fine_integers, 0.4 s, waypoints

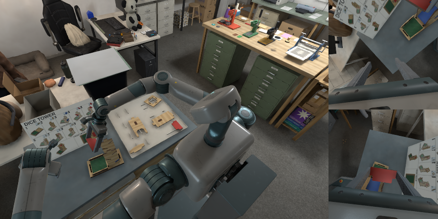R 541 365 230, 1 47 -88, 100 3 2, 95. L 467 592 301, 37 23 -90, -58 -70 -41, 90. Base. Camera -95 356 1087, 52 -42 -75, -61 -79 2
54104,36514,22974,-19215,-19830,-5010,9484,46684,59176,30074,-25828,9807,-3857,8978,0,0,0

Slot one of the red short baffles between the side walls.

52262,37795,15322,-21000,-17627,-5631,8485,46695,59132,30066,-25826,9812,-3863,8978,-3,11,6
